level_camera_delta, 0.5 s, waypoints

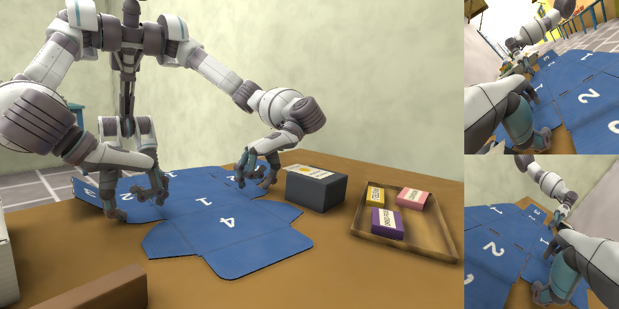R -185 255 522, 17 98 11, 82 -20 53, 39, tips 22 17 145, 22 99 146, 8 54 93. L 71 254 689, -18 98 -11, 83 21 52, 40, tips 22 -17 145, 22 -99 146, 8 -55 93. Base. Camera 276, 1 24 97, 100 -4 0

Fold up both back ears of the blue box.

R510502506500500500501t500500499i500500500m500500500 L489502493500500501501t500499500i500500500m500500499 B500500500
